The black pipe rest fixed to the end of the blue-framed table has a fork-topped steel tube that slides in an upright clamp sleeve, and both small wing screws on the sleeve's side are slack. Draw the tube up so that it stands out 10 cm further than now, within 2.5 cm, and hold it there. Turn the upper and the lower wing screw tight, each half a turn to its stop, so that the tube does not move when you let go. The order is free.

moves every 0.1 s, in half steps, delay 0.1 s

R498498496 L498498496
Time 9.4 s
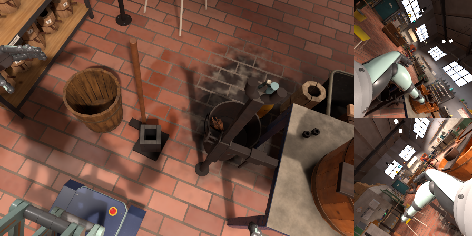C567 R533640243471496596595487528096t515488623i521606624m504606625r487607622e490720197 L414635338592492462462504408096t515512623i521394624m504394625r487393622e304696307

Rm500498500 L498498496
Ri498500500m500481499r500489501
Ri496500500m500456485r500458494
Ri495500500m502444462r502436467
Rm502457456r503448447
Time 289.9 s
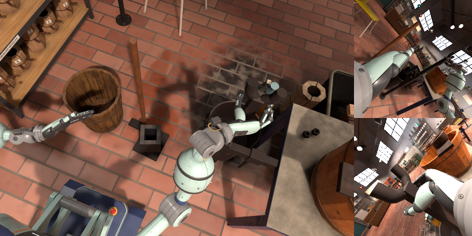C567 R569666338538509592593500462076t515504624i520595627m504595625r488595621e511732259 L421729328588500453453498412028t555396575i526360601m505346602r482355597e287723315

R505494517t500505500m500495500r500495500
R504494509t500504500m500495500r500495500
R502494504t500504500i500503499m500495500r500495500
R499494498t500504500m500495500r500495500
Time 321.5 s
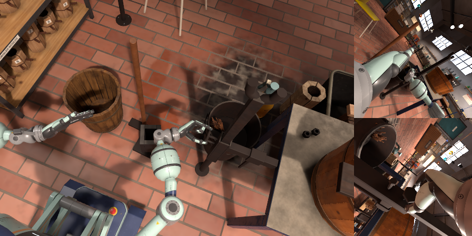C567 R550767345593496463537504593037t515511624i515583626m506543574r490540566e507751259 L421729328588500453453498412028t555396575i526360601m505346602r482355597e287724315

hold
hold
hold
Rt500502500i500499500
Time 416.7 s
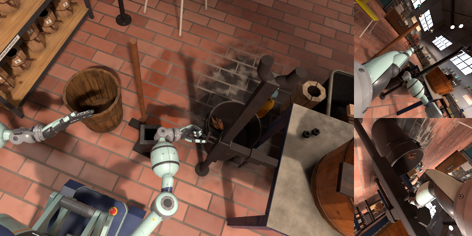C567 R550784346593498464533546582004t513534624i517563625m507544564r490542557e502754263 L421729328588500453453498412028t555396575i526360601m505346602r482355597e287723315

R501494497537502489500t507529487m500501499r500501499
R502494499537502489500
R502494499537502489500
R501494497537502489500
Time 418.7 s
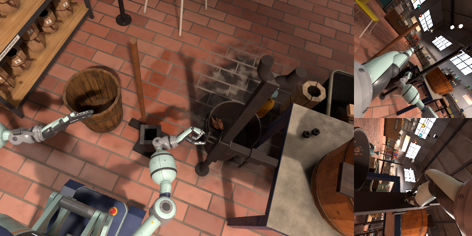C567 R550783345594510468533453582005t517532624i516560624m507545563r490543555e501763260 L421729328588500453453498412028t555396575i526360601m505346602r482355597e287723315

Rt496500500i504502501
Rt499501499
Rt501500499i501501500
Rt501496499i501505500m500500501r500500501
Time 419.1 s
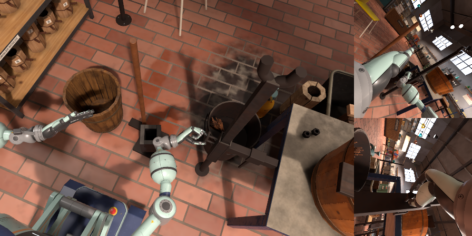C567 R550784346594510468533453582009t511530624i521563625m507545563r490543555e500763260 L421729328588500453453498412028t555396575i526360601m505346602r482355597e287723315

Rt503488500i499513501m500499505r500498505
Rt504487500i497512500m500498507r500497506
Rt502492500i495508500m500498508r500497507
Rt501498501i496502500m500500506r500499506
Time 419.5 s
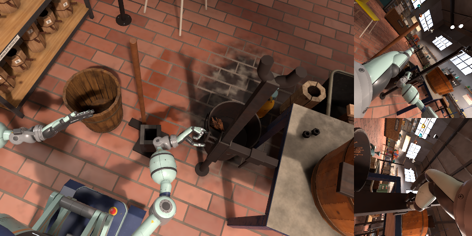C567 R550784346594510468533453582025t515519624i520575626m507543568r490541560e500763260 L421729328588500453453498412028t555396575i526360601m505346602r482355597e287723315

Ri497499500m500501504
Rt500501500i498498500
Rt500501500
Rm500500501r500500501
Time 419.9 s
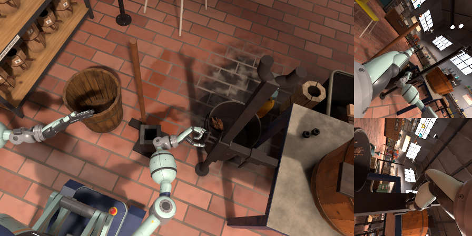C567 R550784346594510468533453582025t515519624i516575625m507544573r490540565e500763260 L421729328588500453453498412028t555396575i526360601m505346602r482355597e287723315

hold
R493496499
R482496503
R465498509
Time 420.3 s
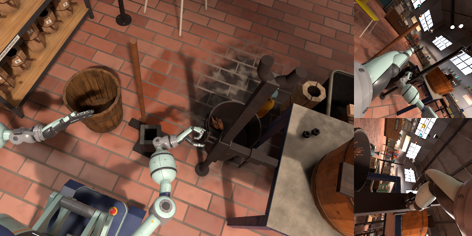C567 R550784346594510468533453582025t515519625i515574625m507544574r490540566e500763260 L421729328588500453453498412028t555396575i526360601m505346602r482355597e287723315

R449498513
R435498517
R424496519
R425498519
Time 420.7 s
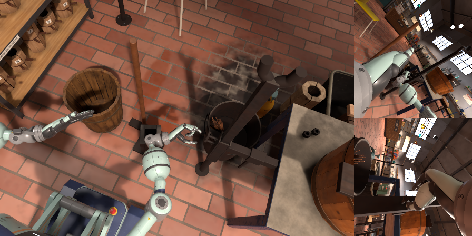C567 R539784349594510468533453582025t515519625i515574625m507544574r490540566e496765263 L421729328588500453453498412028t555396575i526360601m505346602r482355597e287723315

R438498513
R459498506
R481496502
hold
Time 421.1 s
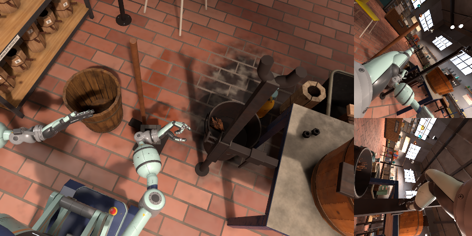C567 R527784352594510468533453582025t515519625i515574625m507544574r490540566e490766267 L421729328588500453453498412028t555396575i526360601m505346602r482355597e287723315

hold
hold
hold
hold
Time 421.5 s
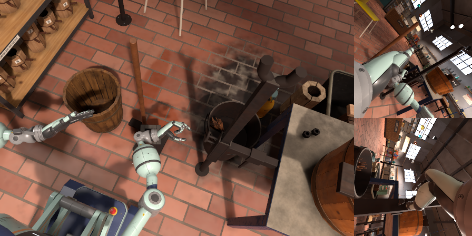C567 R527784352594510468533453582025t515519625i515574625m507544574r490540566e489766268 L421729328588500453453498412028t555396575i526360601m505346602r482355597e287723315

hold
hold
hold
hold
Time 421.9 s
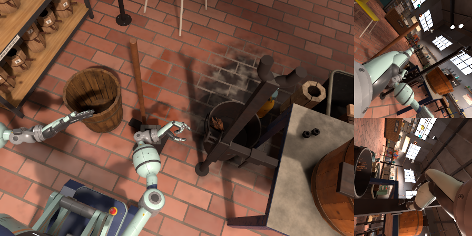C567 R527784352594510468533453582025t515519625i515574625m507544574r490540566e489766268 L421729328588500453453498412028t555396575i526360601m505346602r482355597e287723315

hold
hold
hold
hold
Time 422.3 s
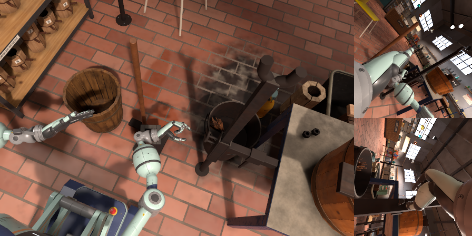C567 R527784352594510468533453582025t515519625i515574625m507544574r490540566e489766268 L421729328588500453453498412028t555396575i526360601m505346602r482355597e287723315

hold
hold
hold
hold
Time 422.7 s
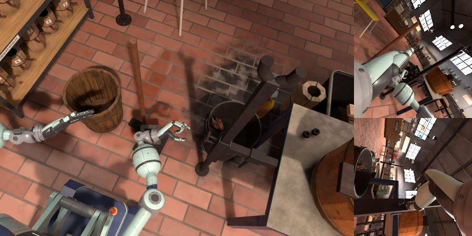C567 R527784352594510468533453582025t515519625i515574625m507544574r490540566e489766268 L421729328588500453453498412028t555396575i526360601m505346602r482355597e287723315

done
